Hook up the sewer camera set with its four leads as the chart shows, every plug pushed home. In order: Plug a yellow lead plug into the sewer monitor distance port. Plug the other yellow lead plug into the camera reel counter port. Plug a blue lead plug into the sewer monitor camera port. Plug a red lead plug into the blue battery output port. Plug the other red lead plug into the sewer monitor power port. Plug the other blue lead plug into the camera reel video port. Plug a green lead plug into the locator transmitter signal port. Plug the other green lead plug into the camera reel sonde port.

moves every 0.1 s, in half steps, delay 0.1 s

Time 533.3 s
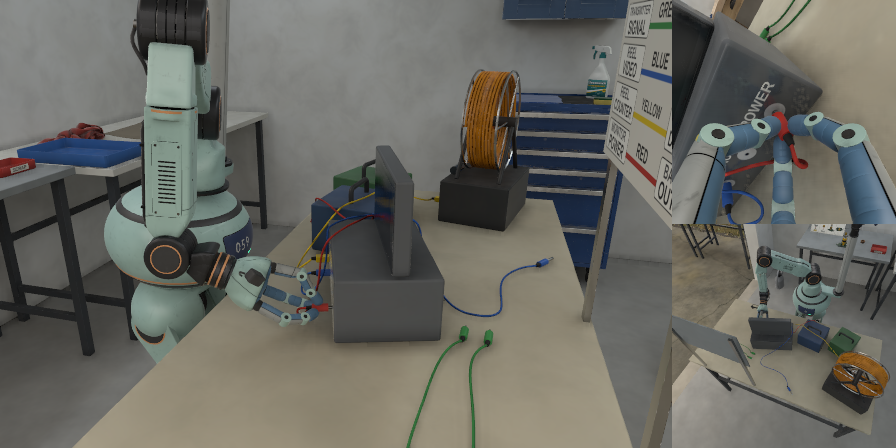C520 R489613452591542502459591496009t500488645i511506645m488505645e439501464

Rt500511494i484491490m517492490
Rt500519488i474486481m526486481
R508500501t500523485i471484476m530484476
R511500500i470483476
R513500499
R515500500
R517502501
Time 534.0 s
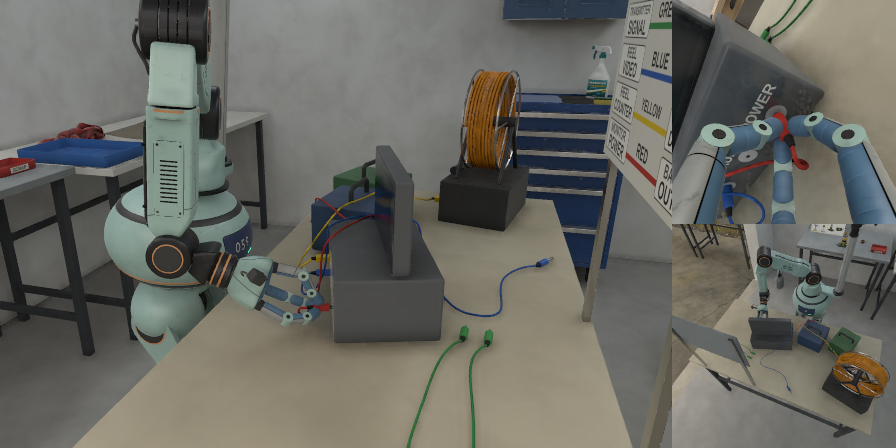C520 R490613452591542502459591496007t500490644i511506645m489506645e439501464

R519502502
hold
hold
hold
R513502499
hold
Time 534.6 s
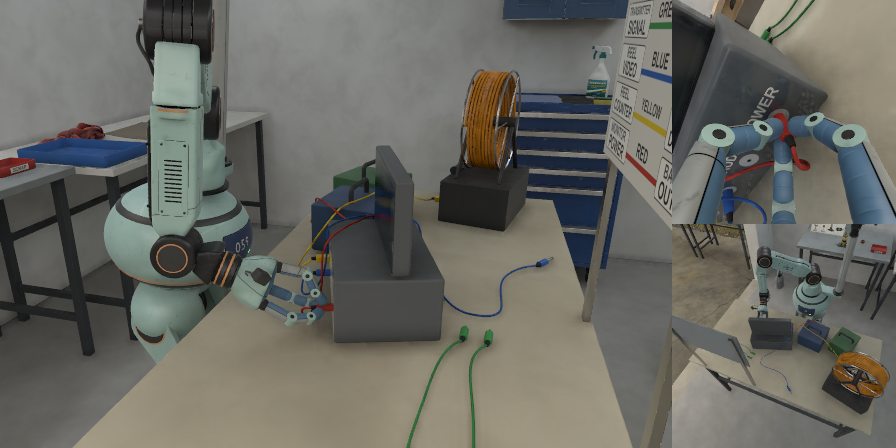C520 R491613452591542502458591496007t500491644i511507645m489506645e441501464

hold
R509500499
R503500499
R496500498
R492500499t500520487i471483477m529484477
Rt500513492i479488485m522489485
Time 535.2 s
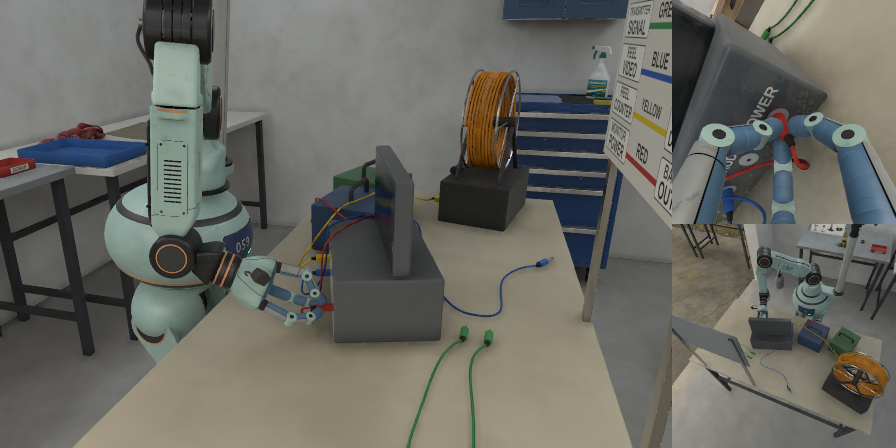C520 R491613452591542502459591496007t500490644i511506645m488505645e440501464

R494500499t500499498i495498496m506498496
Rt500489502i507505501m493506501
Rt500488502i509506502m491507502
R496498500t500488503i510507502m491508502
Rt500495501i506503501m495504501
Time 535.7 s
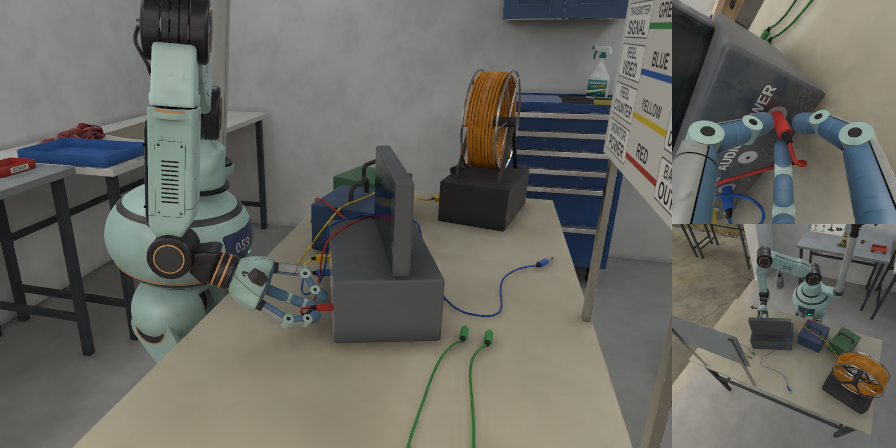C520 R490613452591542502459591496024t500479646i517510646m482510646e440501464

Rt500499500i502501500
Rt500501500i499500500m499500501
Rt500501500m500500501
hold
R498500499
hold
R497500501
R496500500
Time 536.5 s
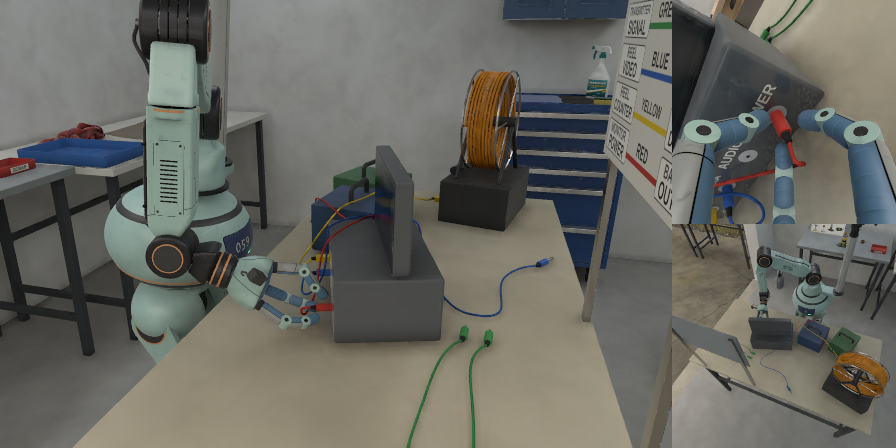C520 R489613452591542502458591496031t500477647i520512646m480512647e439501464

hold
hold
hold
R476482501t500499500i501500500m499500499
R455462498
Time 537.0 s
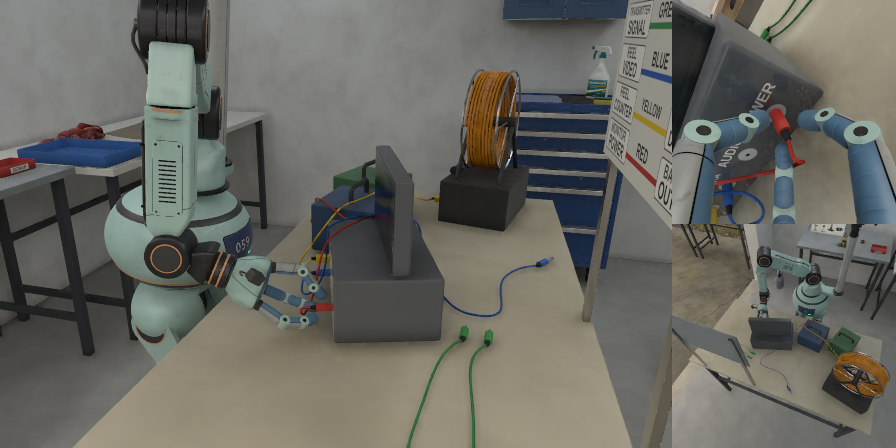C520 R488613452591542502458591496031t500477647i520512646m480512647e439501464

R464438487496496509500
R489418474493492521500
R526412465490488524500
R552420459488486523500
R571434456489486521500
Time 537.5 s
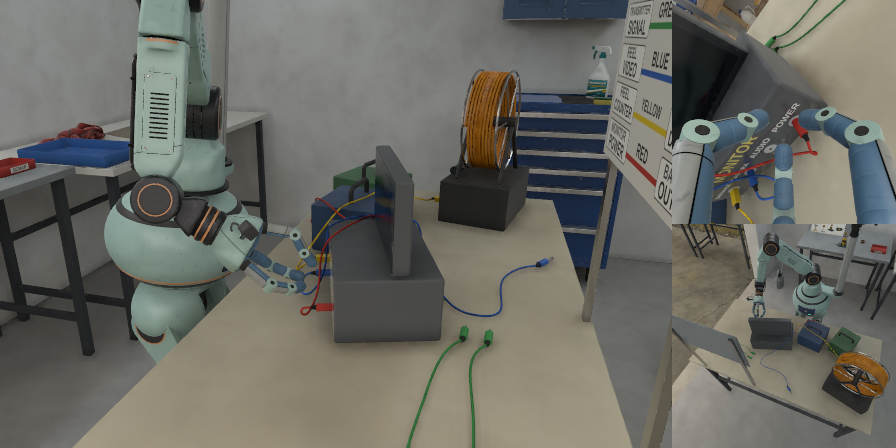C520 R486594446584554504447584487032t500476647i521512646m479512646e436482476

R584448455490488518500
R594464458491488511500
R597476461492486508500
R598486464495488507500
R602490465496488505500
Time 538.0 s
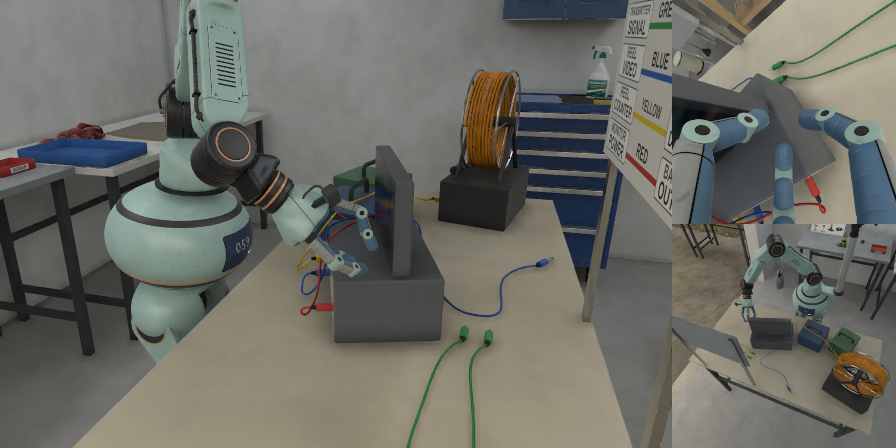C520 R510583435575565510439574473032t500476647i521512646m479512646e448477486

R604494470497486503500
R605496478499486502500
R607498489501486503500
R608498502501486503500
R604500521501488503500
